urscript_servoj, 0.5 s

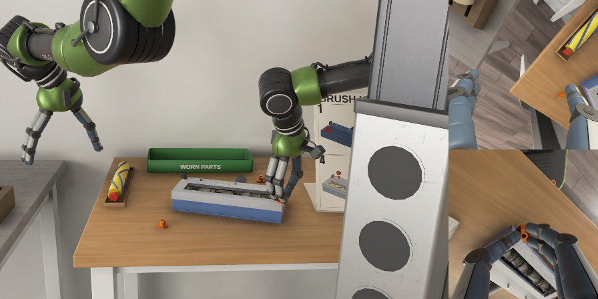R joints -35 -29 105 -29 -96 -51, 227 -175 84, 3 9 -100, 1 100 9, 6, tips 0 -12 144, 12 11 147, -12 11 147. L joints -1 19 69 40 -95 82, 569 141 170, 0 0 -100, -18 -98 0, 126, tips 0 75 145, 12 -74 147, -12 -74 147. Torso joints 828. Base. Camera -311 638 474, 63 -72 -29, -75 -67 3
servoj([-0.6089, -0.5108, 1.8276, -0.5020, -1.6747, -0.8983]) # right
rq_move(242) # right
set_thumb([0.000, -0.012, 0.144]) # right
set_index([0.012, 0.011, 0.147]) # right
set_middle([-0.012, 0.011, 0.147]) # right
servoj([-0.0175, 0.3366, 1.2114, 0.6944, -1.6584, 1.4331]) # left
rq_move(0) # left
set_thumb([0.000, 0.075, 0.145]) # left
set_index([0.012, -0.074, 0.147]) # left
set_middle([-0.012, -0.074, 0.147]) # left
set_torso([0.828])
set_base([0.000, 0.000, 0.0000])

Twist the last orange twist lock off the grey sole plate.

servoj([-0.7170, -0.4167, 1.6028, -0.0796, -1.8049, -0.1215]) # right
rq_move(255) # right
set_thumb([0.000, 0.005, 0.136]) # right
set_index([0.012, -0.004, 0.140]) # right
set_middle([-0.012, -0.004, 0.140]) # right
servoj([-0.0175, 0.3357, 1.2129, 0.6945, -1.6586, 1.4332]) # left
set_base([0.000, 0.000, 0.0002])
